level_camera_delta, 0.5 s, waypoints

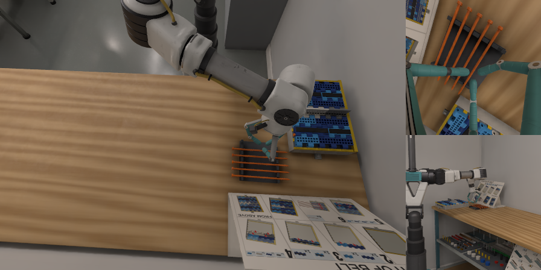R 208 643 178, 0 97 -24, 8 24 97, 19, tips 0 -16 168, 14 8 168, -13 8 168. Base. Camera 682, 0 94 34, 100 0 0

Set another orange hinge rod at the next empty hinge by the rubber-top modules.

R496548499500500503500t500500500i500500500m500500500 B500500500
